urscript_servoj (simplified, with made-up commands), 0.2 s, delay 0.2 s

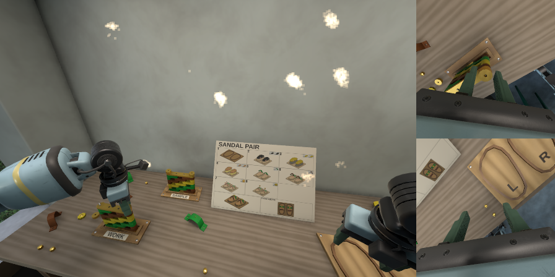R joints 135 64 -106 131 -96 88 97, 425 -299 180, 23 -13 -96, -52 -86 -1, 66. L joints 102 63 -74 109 -94 95 -5, 472 342 134, 1 -1 -100, -76 -65 -1, 33. Torso joints 427. Base. Camera 194 15 549, 89 15 -43, 16 -99 0
right: servoj([2.3581, 1.1141, -1.8432, 2.2799, -1.6831, 1.5373, 1.6978])
right: rq_move(101)
left: servoj([1.7739, 1.1067, -1.2884, 1.9030, -1.6440, 1.6662, -0.0905])
left: rq_move(178)
set_torso([0.427])
set_base([0.000, 0.000, 0.0000])

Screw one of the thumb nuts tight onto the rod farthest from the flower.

left: servoj([1.7658, 1.1020, -1.2787, 1.9000, -1.6476, 1.6760, 0.7986])
